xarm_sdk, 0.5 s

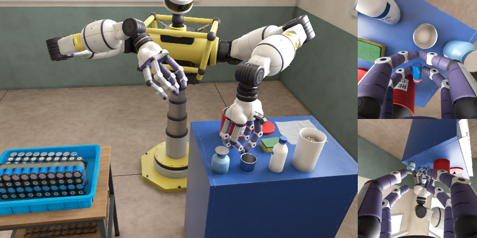R 690 109 379, 41 65 -64, -90 39 -18, 60, tips 30 -43 235, 29 42 235, -29 43 235, -29 -42 235. L 790 435 193, 4 4 -100, 67 -74 0, 0, tips 29 16 229, 29 -8 226, -29 -26 233, -29 26 233. Camera 1875 354 1008, -82 -15 -55, -20 98 3
right.set_servo_cartesian([689.9, 109.4, 378.7, -164.8, 48.1, -101.9])
right.set_gripper_position(252)
right.move_thumb(29.6, -42.9, 234.6)
right.move_index(29.5, 42.5, 234.7)
right.move_middle(-29.5, 42.6, 234.6)
right.move_ring(-29.5, -42.4, 234.8)
left.set_servo_cartesian([789.9, 435.4, 193.5, -179.9, -3.0, 41.9])
left.set_gripper_position(0)
left.move_thumb(29.5, 16.1, 228.5)
left.move_index(29.5, -7.7, 226.4)
left.move_middle(-29.5, -25.9, 233.1)
left.move_ring(-29.5, 25.8, 232.8)

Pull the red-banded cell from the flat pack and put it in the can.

right.set_servo_cartesian([690.0, 109.3, 378.8, -164.7, 48.1, -101.9])
right.set_gripper_position(253)
right.move_thumb(29.7, -42.3, 234.4)
right.move_index(29.5, 42.6, 234.7)
right.move_middle(-29.5, 42.7, 234.6)
right.move_ring(-29.5, -42.5, 234.7)
left.set_servo_cartesian([789.3, 434.7, 223.8, -179.9, -3.0, 41.9])
left.move_thumb(29.5, 15.6, 228.8)
left.move_index(29.5, -6.0, 225.6)
left.move_middle(-29.5, -4.7, 225.3)
left.move_ring(-29.5, 5.7, 225.7)
